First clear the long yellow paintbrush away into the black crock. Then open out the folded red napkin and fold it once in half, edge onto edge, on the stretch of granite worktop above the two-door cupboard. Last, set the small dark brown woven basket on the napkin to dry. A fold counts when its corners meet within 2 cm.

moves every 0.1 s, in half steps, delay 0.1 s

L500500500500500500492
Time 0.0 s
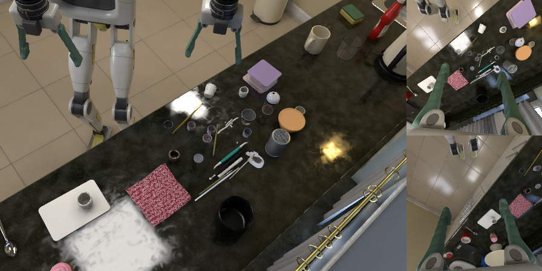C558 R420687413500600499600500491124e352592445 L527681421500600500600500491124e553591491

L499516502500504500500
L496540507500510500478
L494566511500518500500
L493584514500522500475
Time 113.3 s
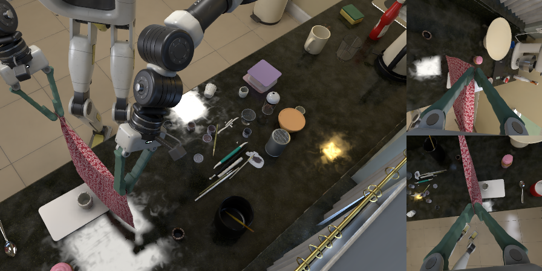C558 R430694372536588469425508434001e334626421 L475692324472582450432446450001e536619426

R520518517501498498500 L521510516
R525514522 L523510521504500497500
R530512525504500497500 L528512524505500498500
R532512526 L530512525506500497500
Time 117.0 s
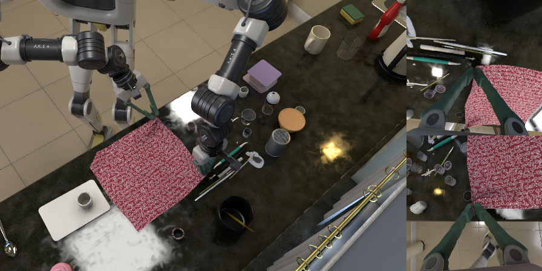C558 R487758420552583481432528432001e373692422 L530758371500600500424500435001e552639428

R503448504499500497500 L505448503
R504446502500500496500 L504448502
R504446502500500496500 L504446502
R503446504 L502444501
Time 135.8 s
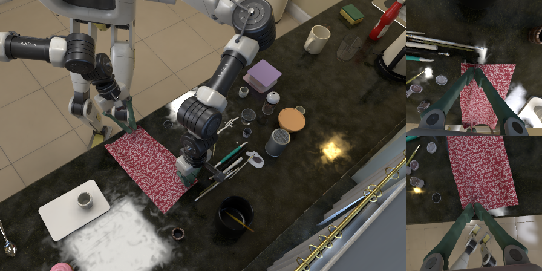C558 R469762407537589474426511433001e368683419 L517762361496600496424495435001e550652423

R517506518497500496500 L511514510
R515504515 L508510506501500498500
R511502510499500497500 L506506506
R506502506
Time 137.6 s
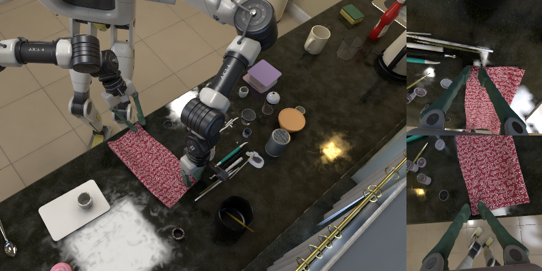C558 R474763412540587472427512433019e371695423 L521765365498600498424497435020e552654424

R518498517 L518498514
R518500517 L518500517
R515494515501500498503 L518494517
R512472511500498491500 L513470509
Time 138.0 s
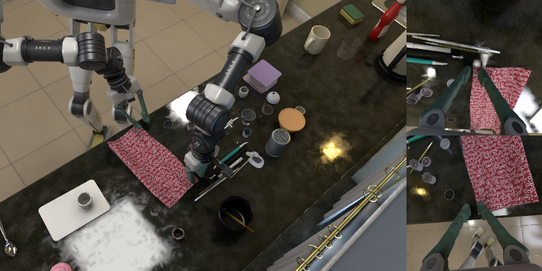C558 R477763415540587472427512433019e374695424 L524765368498600498424497435020e554652427

R502446510500498482516 L504442500497502501515
R478428516501496476500 L493420483492510503500
R463424523501496476515 L485416472487518502523
R463440523501496480500 L485430469487518502500
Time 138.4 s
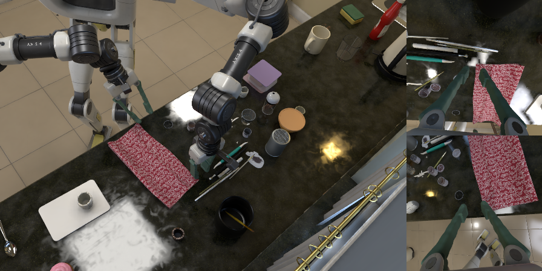C558 R477753418550582473430521432036e367695422 L526754368497600495422494438033e558646431

R473460517502498488500 L490454477490514502500
R486480509501498494500 L497480485495508502500
hold
hold
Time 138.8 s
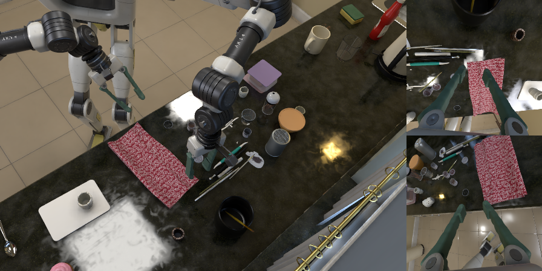C558 R471743421559577474433528431045e356696420 L523743363494599488416489447045e558641434

hold
R496500503500500500512 L497498496
R485496512501500498500 L492496477496506495500e490500488
R469494524501500498529e474486493 L486494454490512493503e476500476
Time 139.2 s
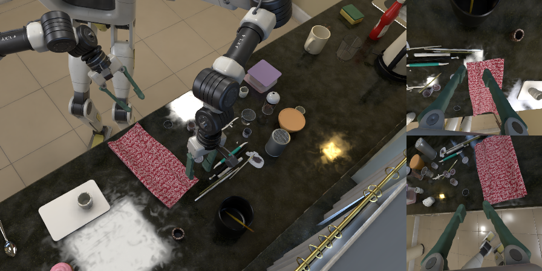C558 R471743422559577475434528431045e356696420 L523743362494599488416488447045e558641433

R453492534499500497500e463460485 L477492432486518488503e462494464
R445490539499500497527e461456484 L471490414481522485505e452492459
R444490543499500497500e464462488 L469494409480524483500e448496457
R446492542498500499518e468456488 L470498407479524484507
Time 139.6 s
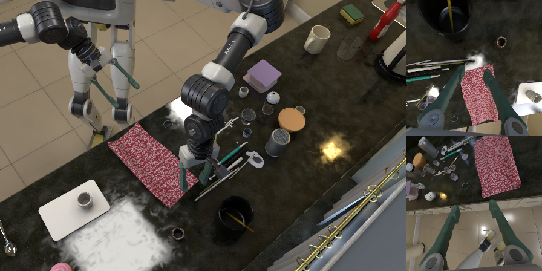C558 R462741428561575474434529431081e349690417 L519742348500598479409491459048e550640426

R457492534500500500500e476462490 L470502407479524484500
R469494524e483480493 L472506415479522484503
R484498514e493494496 L477506432481518488500
R495500504500500500500e496496498 L485504451487514491500
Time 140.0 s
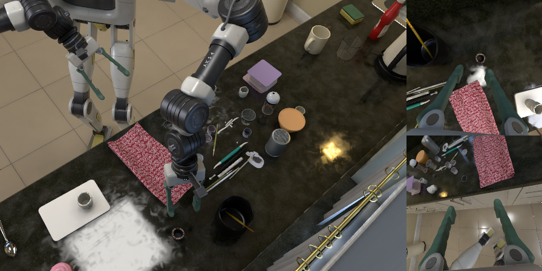C558 R452740436562574474434530431099e344683416 L512742329506593465403497476058e539641417

L493502474
hold
R500500500 L500500500
hold
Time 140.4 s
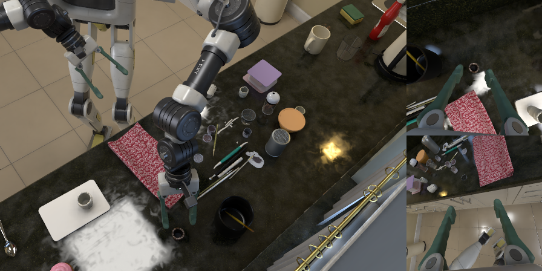C558 R452740436562574474434530431099e343683416 L510742322508591459402500482058e535642415

hold
L500522496
L503546490
L504562488
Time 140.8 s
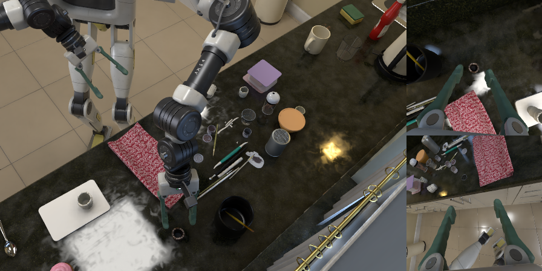C558 R452740436562574474434530431099e343683416 L510744322508591459402500482058e535643415

L505562487
L502556488
L500544487
L501534489
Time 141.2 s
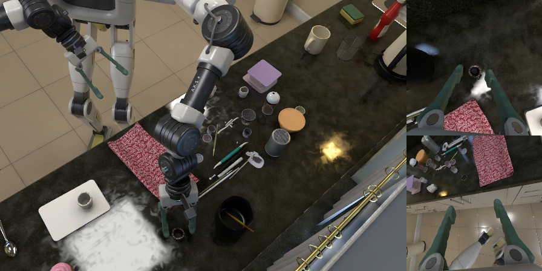C558 R452740436562574474434530431099e343683416 L511757319508591459402500482058e531651411

L502528492
L501516494
L501506498
hold
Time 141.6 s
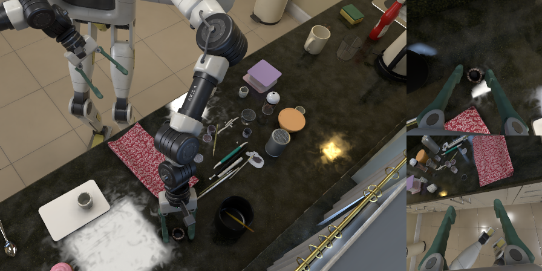C558 R452740436562574474434530431099e343683416 L511763318508591459402500482058e529655410

L502500501500500500474
L500500500
hold
hold
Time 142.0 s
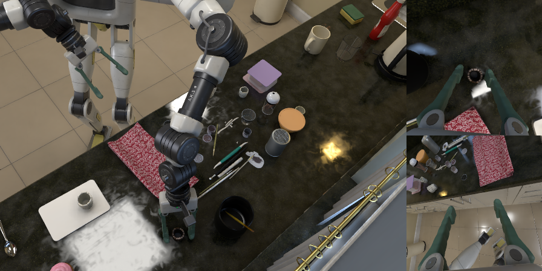C558 R452740436562574474434530431099e343683416 L511763318508591459402500482053e529655410

hold
hold
hold
hold
L500472500
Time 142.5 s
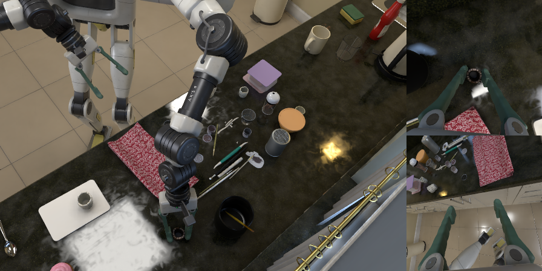C558 R452740436562574474434530431099e343683416 L511763318508591459402500482035e529655410

L499442506500502500500e519466515
L491420525500512500500
L484420548500522500500
L476440567500530500500
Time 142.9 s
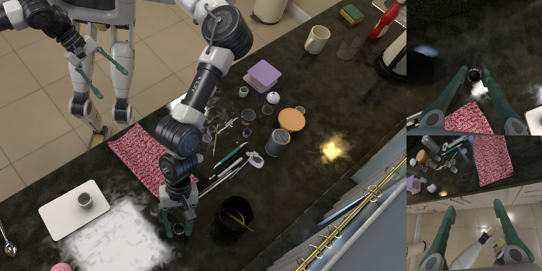C558 R452740436562574474434530431099e343683416 L510753320506591458401500486035e533648413

L472468583500536500500
L469486588502538501500e564484550
L468494590502538501500
L468502594502540501500
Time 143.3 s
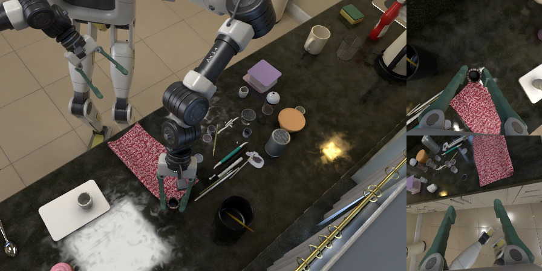C558 R452740436562574474434530431099e343683415 L505744336496590457401501510035e546640423

R500498500 L467506598502540501500
L466514599502540501500
L465524601502538501500e541518538
L466530599502538501500e537526533
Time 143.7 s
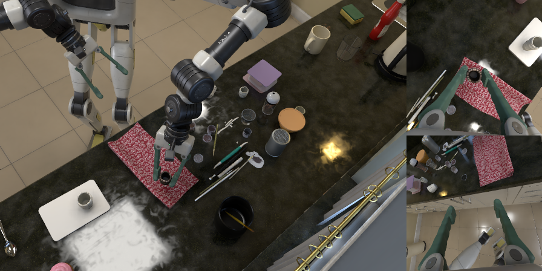C558 R452740436562574474434530431099e343683415 L498745357484590460408501539035e557639433

L467532596502536501500
L473526576502528501500
L480520555502520501500
L490510528
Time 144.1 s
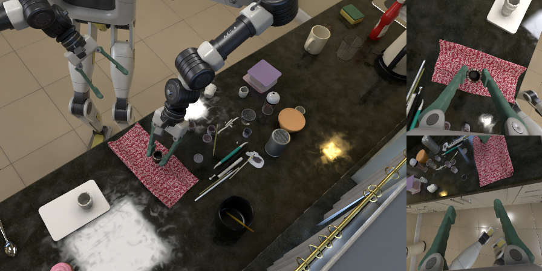C558 R452740436562574474434530431099e343683416 L491751376475591466420501560035e564644439

L497504510502504501500
hold
hold
L500500500
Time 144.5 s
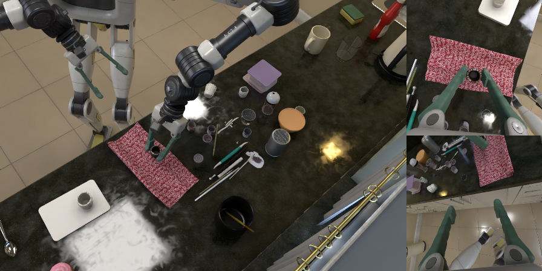C558 R452740436562574474434530431099e343683416 L489752380473591468423500564035e565644440

hold
L500502500
L496516498
L496532495
L496538495
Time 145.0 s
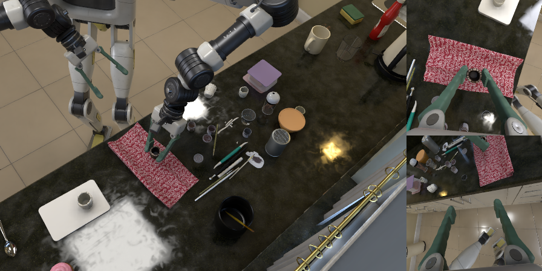C558 R452740436562574474434530431099e343683416 L489755380473591468423500564035e564645440

L496536495
L496528498
L500520500
hold
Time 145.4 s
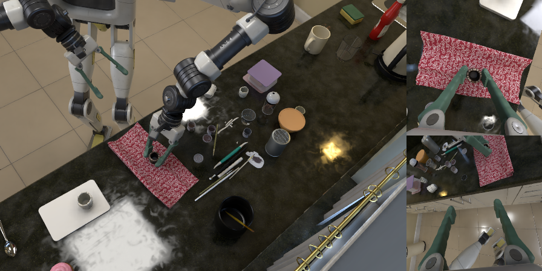C558 R452740436562574474434530431099e343683415 L488762379473591468423500564035e562648436

L500502500
hold
hold
L500498500500500500511
L502498501500500500525
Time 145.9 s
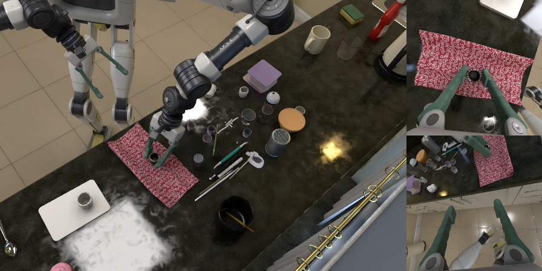C558 R452740436562574474434530431099e343683415 L488762379473591468423500564035e562649436

L501496503
L501494503
L504474505
L509450509e519484528
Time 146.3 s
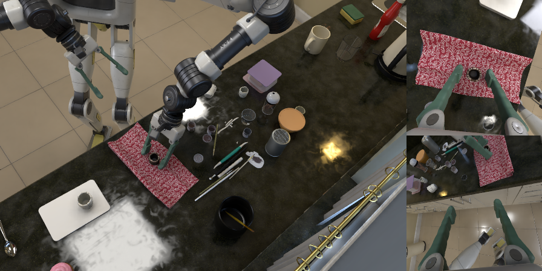C558 R452740436562574474434530431099e343683415 L489761380473591468423500564060e563648436

L513426514
L515412519
L513404518
L512402515
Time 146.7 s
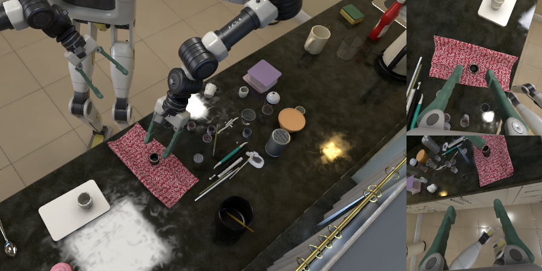C558 R452740436562574474434530431099e343683416 L491744383473591467423500564060e568643445

L511404513e515472540
L511410513
L511428510
L505448507
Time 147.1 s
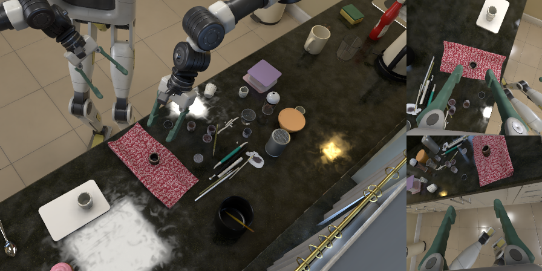C558 R452740436562574474434530431099e343683416 L494724386473590467423500564060e571637454

L503474504
L500490500
hold
hold
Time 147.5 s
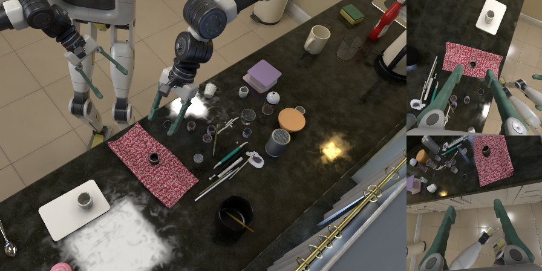C558 R452740436562574474434530431099e343683416 L494719386473591468423500564060e572634456

hold
hold
hold
hold
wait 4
